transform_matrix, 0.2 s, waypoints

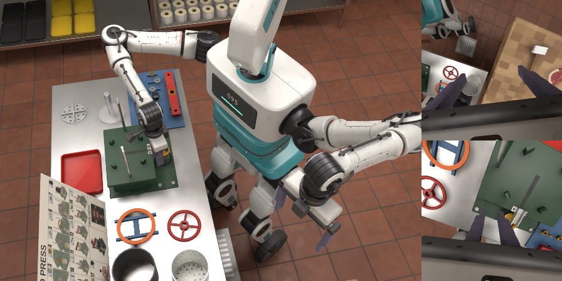R 360 -141 126, 0 -1 -100, -25 -97 1, 30. L 304 421 439, 0 0 -100, 0 100 0, 128. Base. Camera 756 598 1409, -38 -43 -82, -77 64 1
right matrix: 0.968 -0.250 -0.003 0.360 -0.250 -0.968 -0.007 -0.141 -0.001 0.008 -1.000 0.126; gripper: 0.030
left matrix: -1.000 0.000 0.000 0.304 0.000 1.000 0.001 0.421 0.000 0.001 -1.000 0.439; gripper: 0.128
base: 0.000 0.000 0.000

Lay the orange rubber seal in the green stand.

right matrix: 0.995 -0.095 0.005 0.381 -0.095 -0.995 -0.003 -0.093 0.006 0.002 -1.000 0.116
left matrix: -1.000 0.000 0.000 0.304 0.000 1.000 0.000 0.421 0.000 0.000 -1.000 0.439
